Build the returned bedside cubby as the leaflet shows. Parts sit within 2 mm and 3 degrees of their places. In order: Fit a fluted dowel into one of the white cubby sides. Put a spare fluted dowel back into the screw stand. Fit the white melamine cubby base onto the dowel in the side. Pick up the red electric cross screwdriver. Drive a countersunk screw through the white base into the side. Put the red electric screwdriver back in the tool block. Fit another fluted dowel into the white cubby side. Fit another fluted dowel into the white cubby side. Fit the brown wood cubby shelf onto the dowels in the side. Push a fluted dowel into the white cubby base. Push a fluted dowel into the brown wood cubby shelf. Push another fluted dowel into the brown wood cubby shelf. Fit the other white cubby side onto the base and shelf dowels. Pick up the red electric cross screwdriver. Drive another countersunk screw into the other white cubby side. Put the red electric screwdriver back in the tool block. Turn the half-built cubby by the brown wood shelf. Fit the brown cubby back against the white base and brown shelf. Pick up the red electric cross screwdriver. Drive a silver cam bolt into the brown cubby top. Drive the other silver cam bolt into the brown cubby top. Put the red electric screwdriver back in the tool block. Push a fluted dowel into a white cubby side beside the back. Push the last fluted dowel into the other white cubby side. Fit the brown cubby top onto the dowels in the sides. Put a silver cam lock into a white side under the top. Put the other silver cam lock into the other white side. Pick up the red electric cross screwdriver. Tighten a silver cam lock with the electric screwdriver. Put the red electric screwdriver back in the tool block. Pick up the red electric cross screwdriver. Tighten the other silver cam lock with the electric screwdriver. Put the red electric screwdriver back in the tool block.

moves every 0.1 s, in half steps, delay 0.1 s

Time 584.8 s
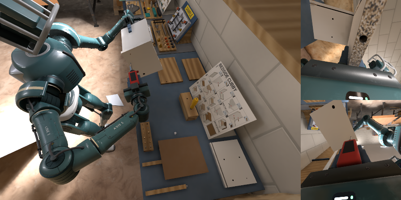C558 R481629366478523595406522473042e437608264 L472630456515500401465406495016e406673489

R499492487468484457500e500452515
R501492487467484455500
R503492486467484455500
R505492485467484455500
R505490485467484455500
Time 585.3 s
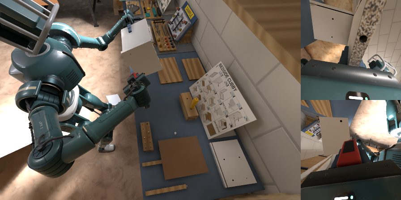C558 R482628362482559579427546449042e436597268 L472630456515500401465406495016e406673489

R505490485467484455500e487456516
R505488485468484457500e485456517
R507486484468484457500e484460515
R509486484467484455500e488472509
R508486482467484455500e491480506
